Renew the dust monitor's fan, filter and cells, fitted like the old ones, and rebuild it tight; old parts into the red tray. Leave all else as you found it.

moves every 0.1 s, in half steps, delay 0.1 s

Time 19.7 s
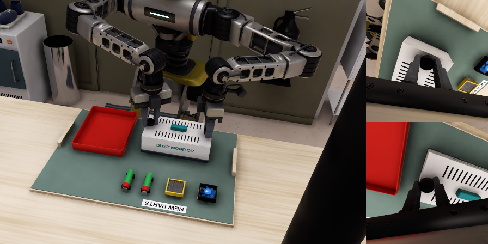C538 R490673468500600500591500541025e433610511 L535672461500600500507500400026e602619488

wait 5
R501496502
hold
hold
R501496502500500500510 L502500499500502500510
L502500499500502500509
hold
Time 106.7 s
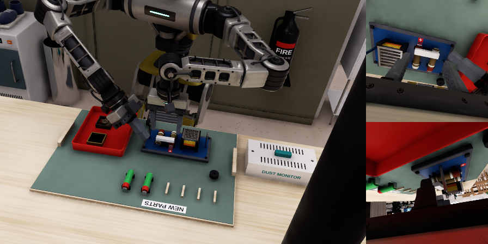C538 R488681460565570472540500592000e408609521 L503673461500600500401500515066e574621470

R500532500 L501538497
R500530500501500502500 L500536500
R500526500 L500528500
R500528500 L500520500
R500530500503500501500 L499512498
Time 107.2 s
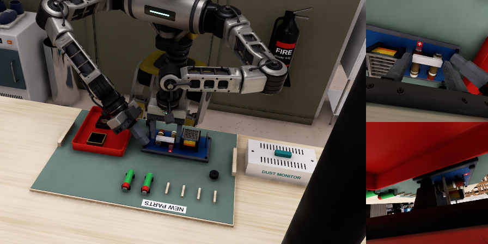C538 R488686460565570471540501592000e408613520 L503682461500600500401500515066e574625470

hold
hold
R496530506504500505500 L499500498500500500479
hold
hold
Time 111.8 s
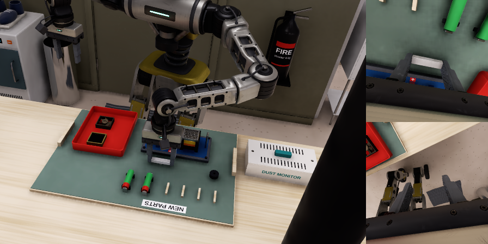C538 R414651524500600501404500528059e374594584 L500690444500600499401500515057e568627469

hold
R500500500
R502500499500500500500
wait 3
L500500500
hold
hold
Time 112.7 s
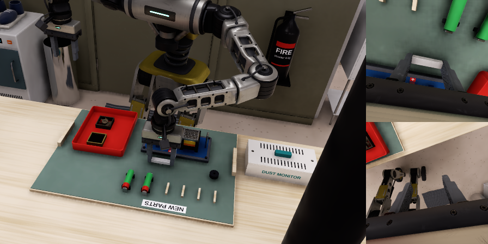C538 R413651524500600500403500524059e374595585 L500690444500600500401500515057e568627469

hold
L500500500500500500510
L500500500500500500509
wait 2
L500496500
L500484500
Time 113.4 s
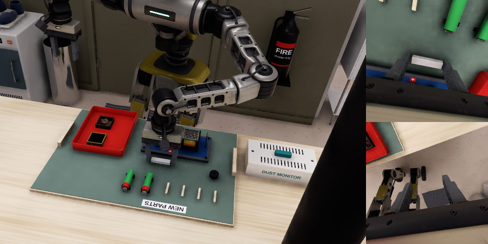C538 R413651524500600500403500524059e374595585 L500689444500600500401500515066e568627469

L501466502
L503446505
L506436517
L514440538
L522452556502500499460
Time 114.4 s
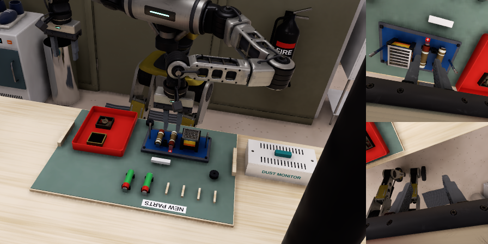C538 R413651524500600500403500524059e374595585 L508672463500600500401500515026e580620472

L503522507
L501512502500502500500
L500504500
hold
hold
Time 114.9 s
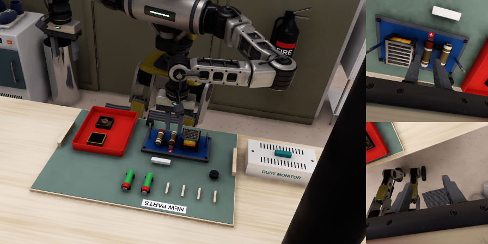C538 R413651524500600500403500524059e374595585 L509675465500600500401500515026e580621473

hold
hold
hold
L501498502
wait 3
L498494501
L499492503500498500500
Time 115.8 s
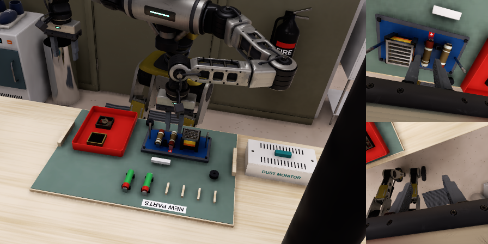C538 R413651524500600500403500524059e374595585 L509674465500600500401500515026e580621473

L499504503
L500520500
L500532500
L500538500
L500538500
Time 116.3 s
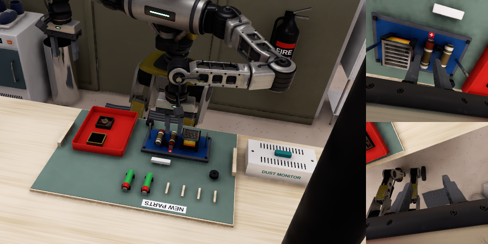C538 R413651524500600500403500524059e374595585 L508680465500600500401500514026e580624473

L500532500
L500522500
L500514500
hold
L500502500
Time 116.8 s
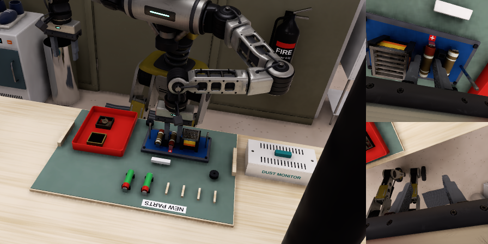C538 R413651524500600500403500524059e374595585 L508686465500600500401500515026e580626473

L500500500500500500486
hold
hold
L500500500
L500498500
L500482500500500500494
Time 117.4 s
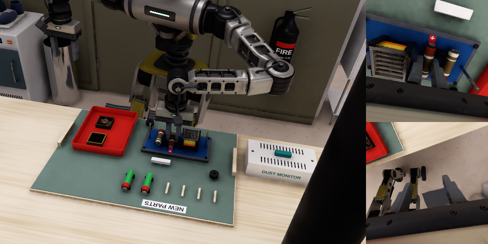C538 R413651524500600500403500524059e374595585 L509686465500600500401500515017e580626473

L500460500
L499430498
L497412499
L487412500
L471422500e470466483
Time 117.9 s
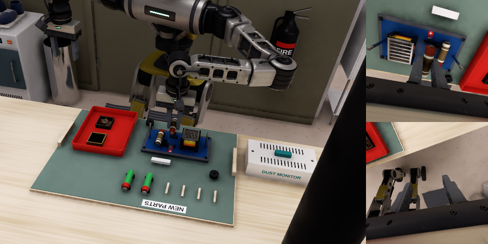C538 R414651524500600500403500524059e374595585 L507667465500600500401500515017e579620472

L448452498e447472477
L428484497
L411516496500498500500
L402536494
L402546494
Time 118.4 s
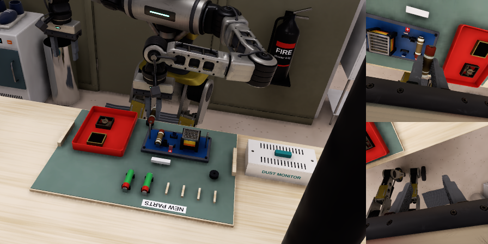C538 R413651524500600500403500524059e374595585 L487665464501600500401501514017e558618466

L403548496
L411548496499498503500
L423548497
L443552496
L465558497
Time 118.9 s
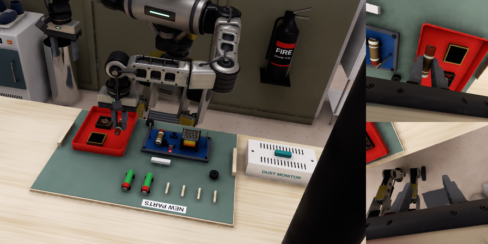C538 R413651524500600500403500524059e374595585 L464678464500600500401500513017e536624466

L486552498e485518505
L496544500
L500532500
L500522500
L500510500
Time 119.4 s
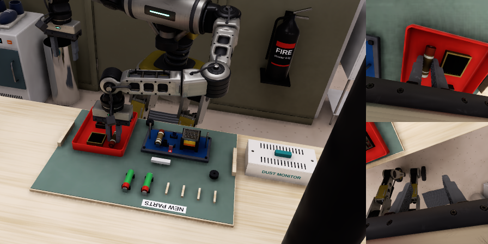C538 R413651524500600500403500524059e374594585 L462689463500600500401500513017e534629468

hold
hold
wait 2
L502500499500500500510
L502500499500500500509
L500500500
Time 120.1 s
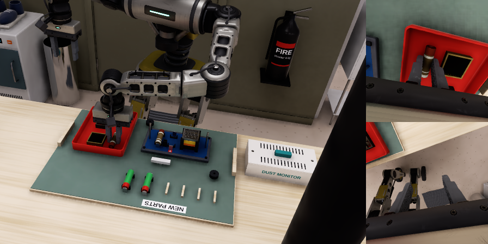C538 R413651524500600500403500524059e374594585 L462689463500600500401500513027e534629468

hold
L500492500
L500478500
L502456499
L504434500
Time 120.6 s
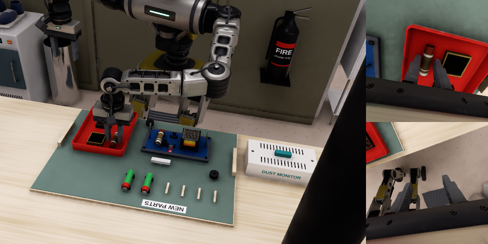C538 R413651524500600500403500524059e374594585 L462686464500600500401500513026e535627467

L519428502
L539436503
R500500500 L563452505e560470491
L584470508500502500500e580482495
L596480509e594490501
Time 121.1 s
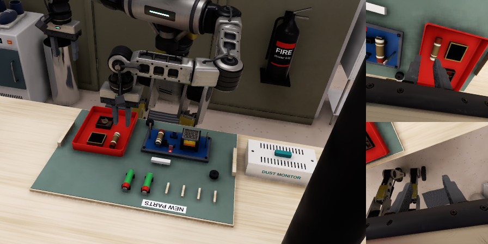C538 R413651524500600500403500524059e374595585 L473669464499600500401499513026e548619465

L596486511e593494508
L587492509501502497500
L570498506
L546508504
L523518502
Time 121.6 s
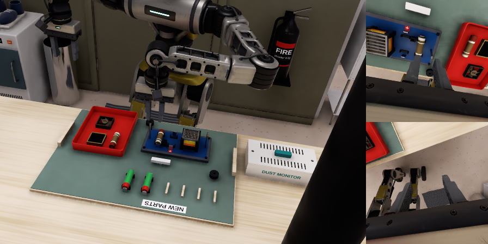C538 R413651524500600500403500524059e374594585 L496667467500600500401500515026e569619468

L510518502
L503510501
hold
hold
hold
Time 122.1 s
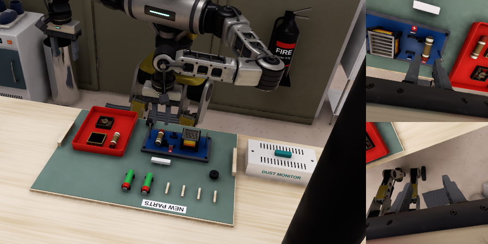C538 R413651524500600500403500524059e374594585 L498670467500600500401500515026e570620469

hold
L502502499
L501506497
L499522498
L500538500501502502500
L500546500
L500546500500500500500
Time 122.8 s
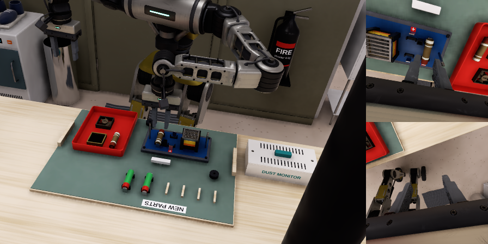C538 R413651524500600500403500524059e374594585 L498676467500600500401500515026e571624469

L498540501
L500534500
L500524500
L500516500
hold
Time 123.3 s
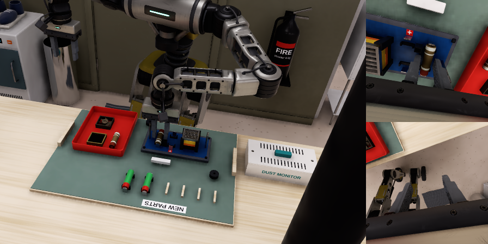C538 R413651524500600500403500524059e374594585 L498685467500600500401500515026e570627470

hold
L500500500500500500486
hold
hold
hold
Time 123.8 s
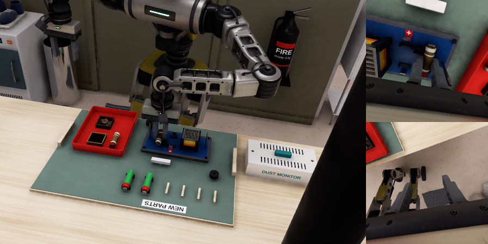C538 R413651524500600500403500524059e374594585 L498686467500600500401500515017e570627470

L500498500500500500494
L500484500
L500466500
L499438498
L500418500e502462495
L501414502e497456495
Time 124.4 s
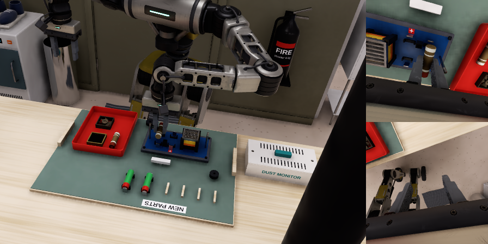C538 R413651524500600500403500524059e374595585 L498674467499600500401499515017e570622469

L498414501e493458495
L489432505
L479456512
L465488519
L449516527500498500500
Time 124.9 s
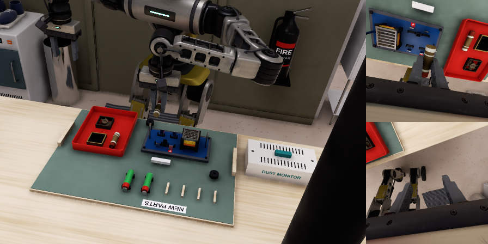C538 R413651524500600500403500524059e374595585 L494658469500600500401500515017e565615467

L434538534
L425548538
L425550538
L428550539
L437550535501498502500
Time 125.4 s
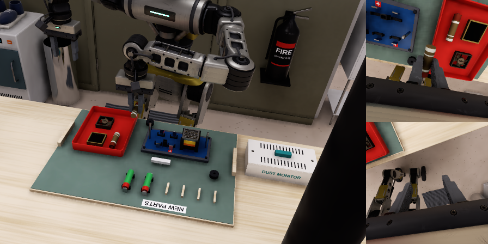C538 R413651524500600500403500524059e374595585 L474671480500600500401500514017e544622465

L447548528e444518507
L464550517
L480550510498500501500
L491546504
L496538502
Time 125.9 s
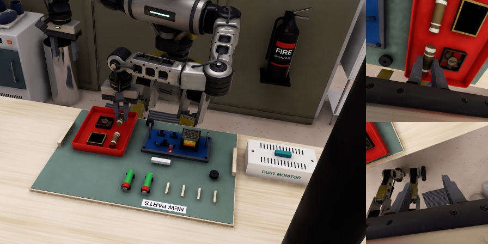C538 R413651524500600500403500524059e374595585 L465685484500600500401500513017e535628467

L500528500
L502518499
L502508499
hold
hold
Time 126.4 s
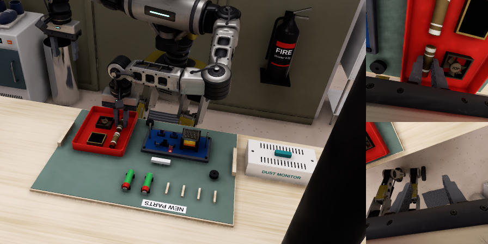C538 R413651524500600500403500524059e374595585 L465689484500600500401500513017e535630468

hold
hold
L500500500500500500510
L500500500500500500509
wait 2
L500492500
L500476500
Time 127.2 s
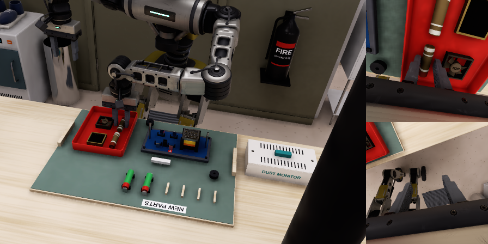C538 R413651524500600500403500524059e374595585 L465689484500600500401500513026e535630468

L500456500
L500436496
L504432480
L510446462
L515468439
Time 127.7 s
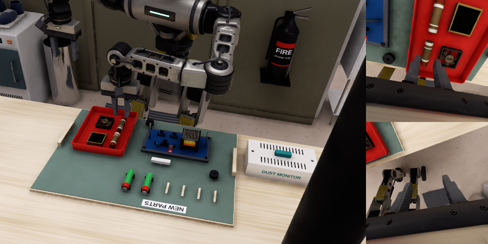C538 R413651524500600500403500524059e374595585 L466675481499600500401499513026e537623466

L517490416500502500500e527488496
L520506404e525492497
L520512399e519494498
L522512398
L522510398500502500500
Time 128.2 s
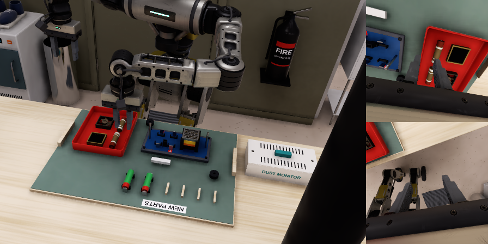C538 R413651524500600500403500524059e374595585 L471674457500600501401500514026e543621465

L522512398
L520512399
L520512408
L517510421497502499500
L512510441
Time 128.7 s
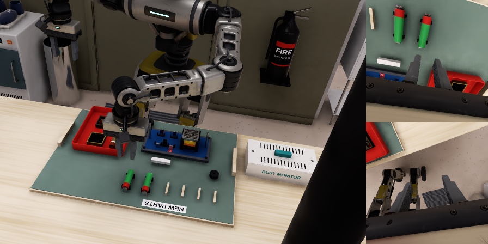C538 R413651524500600500403500524059e374595585 L477677430500600501401500515026e538622466

L505512464
L503512483
hold
hold
hold
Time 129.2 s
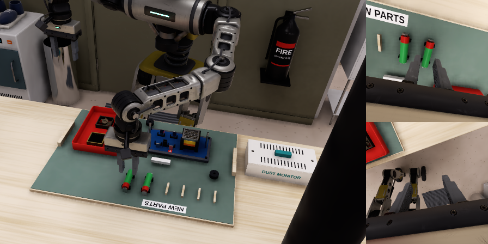C538 R413651524500600500403500524059e374595585 L478679423500600500401500516026e536622466

hold
hold
L498514501
L496530502
L497538504500498500500
L499536503
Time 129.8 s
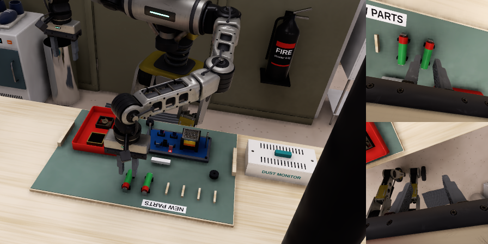C538 R413651524500600500403500524059e374595585 L478683423500600500401500516026e535625467

L500528500
L500520500
L500510500
hold
hold
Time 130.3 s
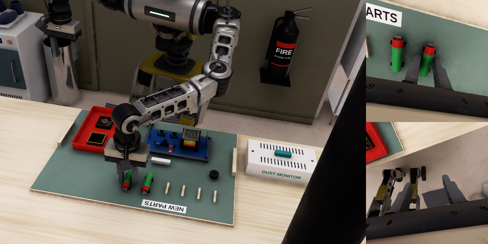C538 R413651524500600500403500524059e374595585 L478689423500600500401500515026e535627467

L500500500500500500486
hold
hold
hold
L498496501500500500494e500492500
L498484501e501482497
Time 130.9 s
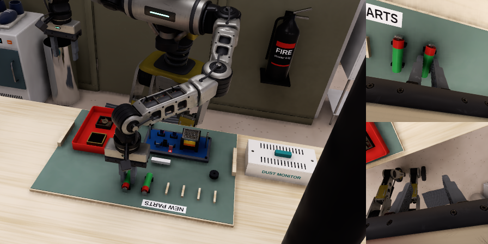C538 R413651524500600500403500524059e374595585 L478689423500600500401500515017e535627467

L499466503e507482497
L511456513e528480493
L522454527e548482493
L537460549e573486494
L551470569e588492498
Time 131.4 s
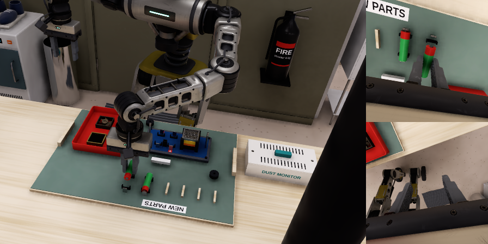C538 R413651524500600500403500524059e374595585 L481679428500600499401500515017e545622465

L558474579e593492504
L560472582503500501500e587492509
L561472584e580494515
L561472584e578486518
L556474580
